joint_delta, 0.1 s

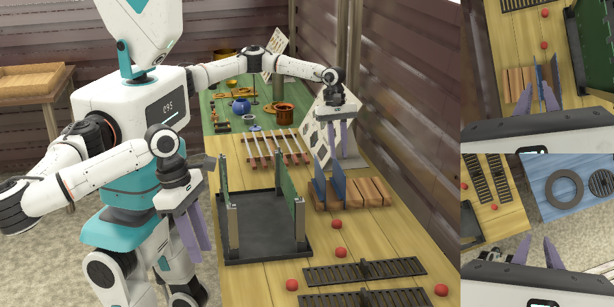R joints 92 78 -75 124 -89 95 45, 404 -339 273, 24 1 -97, 1 -100 0, 34. L joints 97 66 -102 78 -75 74 -53, 529 420 173, 15 -21 -97, -89 -46 -3, 26. Torso joints 393. Base. Camera 860 -1118 920, -39 82 -43, 91 40 -6

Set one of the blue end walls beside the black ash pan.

L473503496508490461501500 B500500500
